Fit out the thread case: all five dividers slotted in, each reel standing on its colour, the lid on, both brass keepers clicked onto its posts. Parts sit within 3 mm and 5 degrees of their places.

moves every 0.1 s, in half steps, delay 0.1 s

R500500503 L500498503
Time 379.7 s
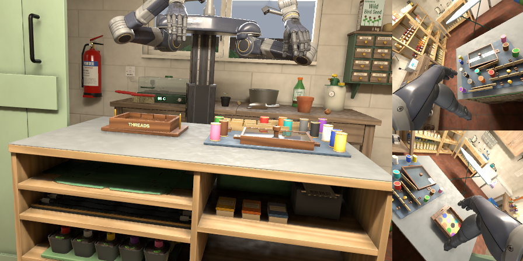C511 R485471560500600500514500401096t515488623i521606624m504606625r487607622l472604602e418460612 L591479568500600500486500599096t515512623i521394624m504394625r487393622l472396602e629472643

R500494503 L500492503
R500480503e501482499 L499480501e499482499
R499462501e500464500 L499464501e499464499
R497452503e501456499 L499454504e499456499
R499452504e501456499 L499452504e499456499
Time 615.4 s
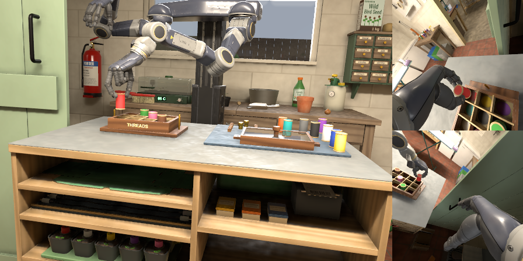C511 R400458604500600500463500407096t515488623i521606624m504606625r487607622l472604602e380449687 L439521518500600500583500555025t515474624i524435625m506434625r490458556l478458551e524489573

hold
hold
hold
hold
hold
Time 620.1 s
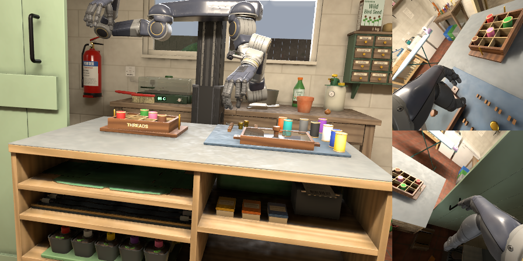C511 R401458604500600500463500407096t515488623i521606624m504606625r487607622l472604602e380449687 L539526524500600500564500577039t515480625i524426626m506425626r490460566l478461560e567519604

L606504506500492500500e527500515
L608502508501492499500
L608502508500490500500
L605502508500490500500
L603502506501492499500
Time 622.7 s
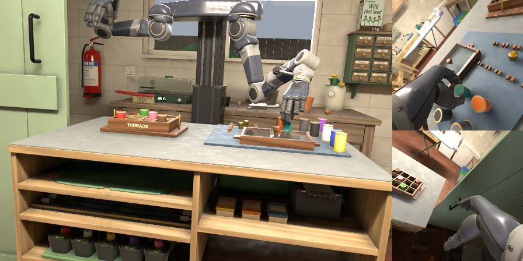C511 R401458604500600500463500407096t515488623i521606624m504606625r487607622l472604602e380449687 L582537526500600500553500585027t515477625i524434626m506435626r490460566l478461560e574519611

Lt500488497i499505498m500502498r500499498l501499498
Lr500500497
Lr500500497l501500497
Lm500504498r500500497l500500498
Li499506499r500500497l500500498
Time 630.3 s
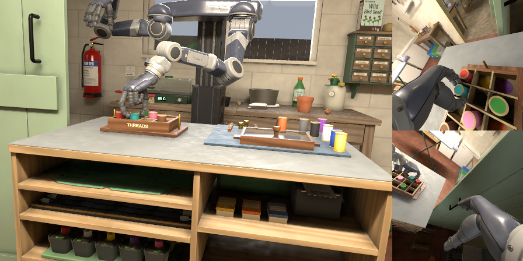C511 R400458604500600500463500407096t515488623i521606624m504606625r487607622l472604602e380449687 L451535516500600500583500555039t515481625i524426626m506426626r490459563l478460557e534498576

L540436508500498500500r500500502l500500501
L574452516500494500500r500500502l500500501
L596476519500490500500r500501501
L606494520501490499500
L608504522503490500500l501501501
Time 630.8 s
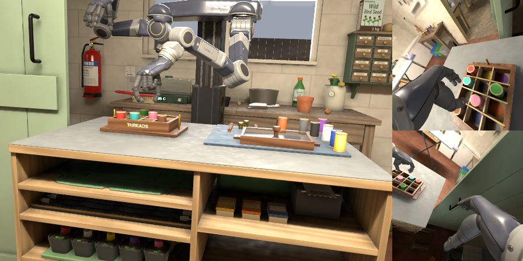C511 R400458604500600500463500407096t515488623i521606624m504606625r487607622l472604602e380449687 L467523519499600499580501560040t515481625i524426626m506426626r490460566l478460558e546504579

L608506522501490499500
L608506522501492499500
L608504522501492499500e548532545
L608504522500490500500e544528546
L608504522500490500500
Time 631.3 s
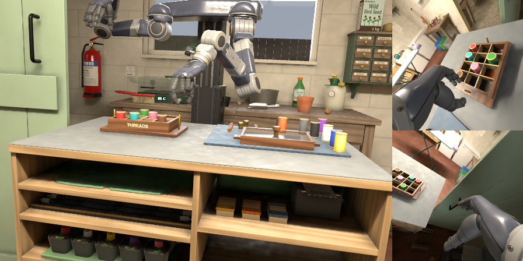C511 R400458604500600500463500407096t515488623i521606624m504606625r487607622l472604602e380449687 L496524524499600500575501567040t515481625i524425626m506426626r490460566l479461559e559515593

L608504522501490499500
L606504523501490499500
L605504522501490499500
L606504520501492499500
L606504520501492499500
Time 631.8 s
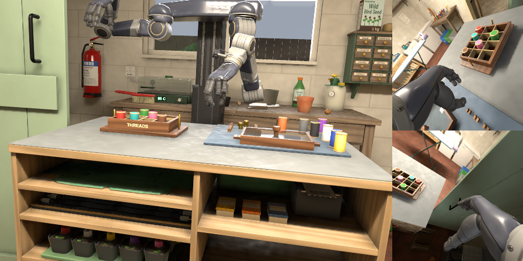C511 R400458604500600500463500407096t515488623i521606624m504606625r487607622l472604602e380449687 L527525530500600500567500574040t515481625i524425626m506426626r490460566l479461559e565520606

L605504522500490500500
L606504523500490500500
L608504522501490499500
L606504520501490499500
L605504522500490500500
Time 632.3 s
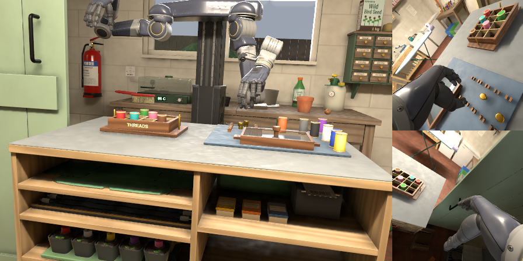C511 R400458604500600500463500407096t515488623i521606624m504606625r487607622l472604602e380449687 L553526536500600500561500579040t515481625i524425626m506426626r490460566l479461559e567522614

L605504522500490500500
L603504521501490499500
L586502518501492499500e525494503
L565502514500494500500
L537500508
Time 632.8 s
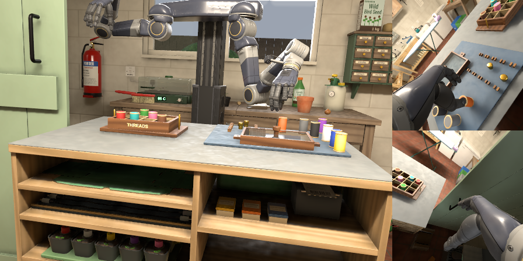C511 R401458604500600500463500407096t515488623i521606624m504606625r487607622l472604602e380449687 L579527541499600500554500584040t515481625i524425626m506426626r490460566l479461559e571521616

hold
hold
hold
hold
hold
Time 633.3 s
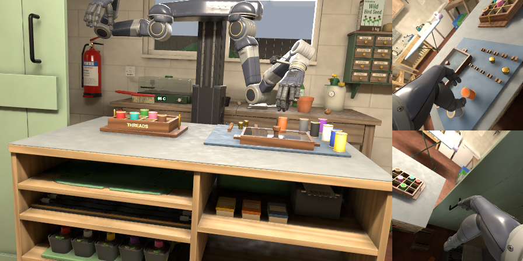C511 R401458604500600500463500407096t515488623i521606624m504606625r487607622l472604602e380449687 L582527541500600500553500585040t515481625i524425626m506426626r490460566l479461559e572521616

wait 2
L499520501
L499540501
L501546501
L503540503
L501524501
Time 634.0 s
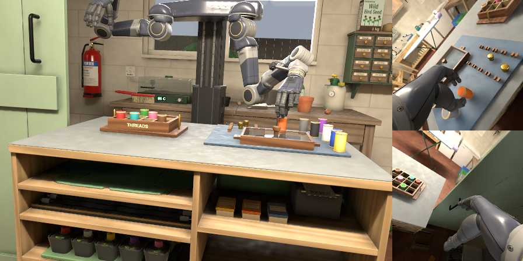C511 R401458604500600500463500407096t515488623i521606624m504606625r487607622l472604602e380449687 L582535541500600500553500585040t515481625i524425626m506426626r490460566l479461559e568523619

hold
hold
Lt500495500i500505500m500505500
Lt500494500i500506500m500506500
Li500506500m500506500
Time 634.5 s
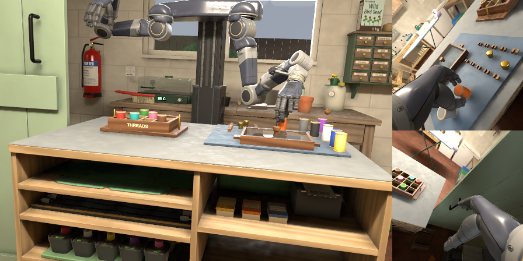C511 R401458604500600500463500407096t515488623i521606624m504606625r487607622l472604602e380449687 L582537541500600500553500585032t515477625i524429626m506430626r490460566l479461559e567523620

Lt500495500i500507500m500506500
Lt500495500i500507500m500506500
Lt500498499i500502499m500502499
Lt500493498i499502498m500502498
Lt501488497i499504498m500504498r500500497l500500498
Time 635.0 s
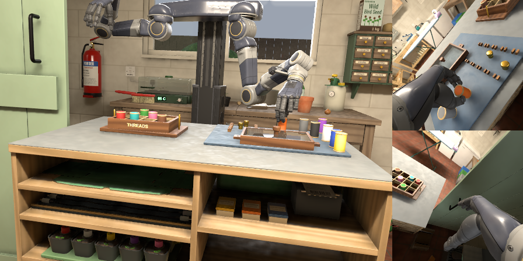C511 R401458604500600500463500407096t515488623i521606624m504606625r487607622l472604602e380449687 L582537541500600500553500585027t515476625i524434625m506433625r490460566l479461559e568523620

Lt501487497i499506499m500505498l501500497
Lm500506498r500500497
Lr500500497l501499497
Lr500500497
Lr500500497l500500498
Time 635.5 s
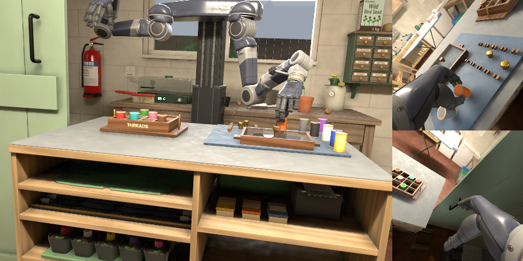C511 R401458604500600500463500407096t515488623i521606624m504606625r487607622l472604602e380449687 L582537541500600500553500585026t515474624i524434626m506433625r490460561l479460555e568523620

L500494503r500500497l500500498
L500466503
L501434501r500499498l500499498
L499410501
L487404501
